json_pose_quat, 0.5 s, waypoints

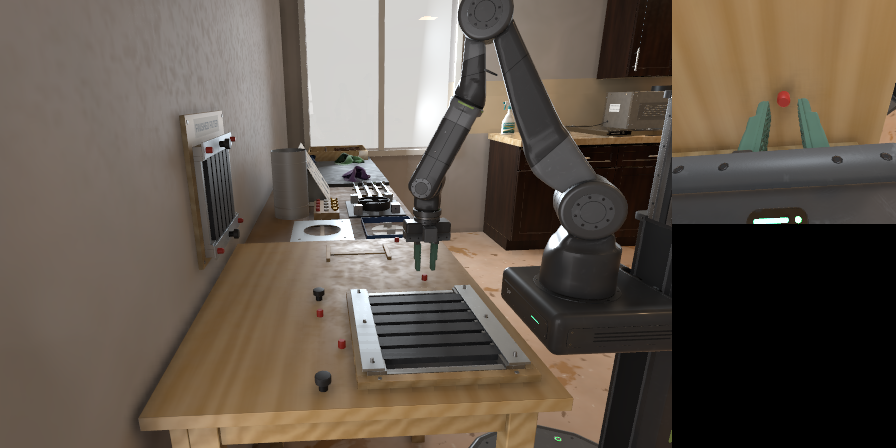R 344 -187 41, 0 0 -100, -100 -1 0, 27. Base. Camera 591 824 464, -2 -96 -29, -100 3 -3
{"arm": {"position": [0.344, -0.187, 0.041], "rotation": [0.001, -0.711, 0.703, 0.000], "gripper": 0.027}, "base": [0.000, 0.000, 0.000]}

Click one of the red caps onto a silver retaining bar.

{"arm": {"position": [0.344, -0.187, 0.015], "rotation": [0.001, -0.711, 0.703, -0.001]}}
